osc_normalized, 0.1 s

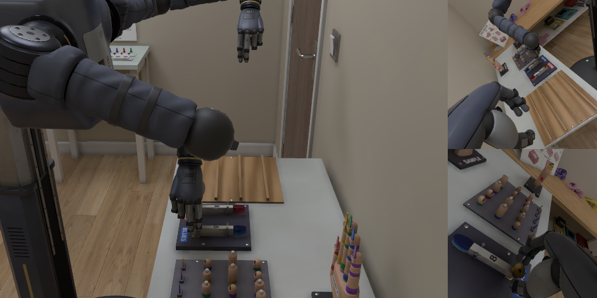R 328 -56 47, 0 0 -100, 2 -100 0, 28, tips 15 25 125, 24 68 125, 7 69 126, -10 40 66, -21 39 59. L 429 401 334, 0 0 -100, 0 100 0, 30, tips 15 -24 124, 24 -69 125, 7 -69 125, -10 -40 66, -21 -39 60. Camera 449 -951 699, -5 89 -45, 100 6 0

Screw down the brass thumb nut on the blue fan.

[0.000, 0.000, 0.000, 0.000, 0.000, 0.000, 0.63, 0.000, 0.000, 0.000, 0.000, 0.000, 0.000, 0.000, 0.000, 0.000, 0.000, 0.000, 0.000, 0.000, 0.000, 0.000, 0.000, 0.000, 0.000, 0.000, 0.000, 0.000, 0.38, 0.000, 0.000, 0.000, 0.000, 0.000, 0.000, 0.000, 0.000, 0.000, 0.000, 0.000, 0.000, 0.000, 0.000, 0.000]
